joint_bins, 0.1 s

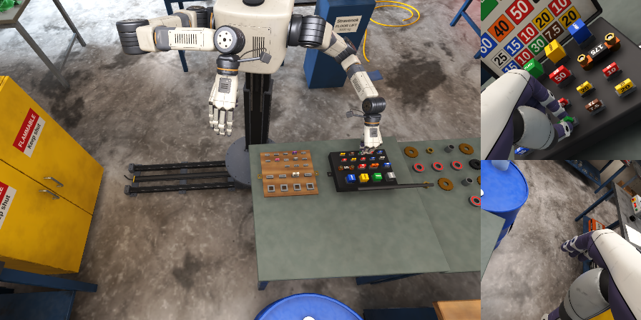R joints 113 18 -85 100 -103 93 -98, 521 18 1380, 0 0 -100, 100 0 0, 96, tips 15 -12 123, 21 106 124, 4 106 125, -13 107 122, -28 104 102. L joints -46 29 43 108 58 -44 -15, 269 563 949, 7 2 -100, -97 -25 -7, 0, tips 15 -40 124, 16 -55 126, 7 -45 62, -10 -43 56, -22 -42 51. Torso joints 892. Base. Camera 1023 180 2019, -49 -14 -86, -21 98 -4

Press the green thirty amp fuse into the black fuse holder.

128 128 128 128 128 128 128 255 128 128 128 128 128 128 128 128 128 128 128 128 128 128 128 128 128 128 128 128 128 128 0 128 128 128 128 128 128 128 128 128 128 128 128 128 128 128 128 128 128 128
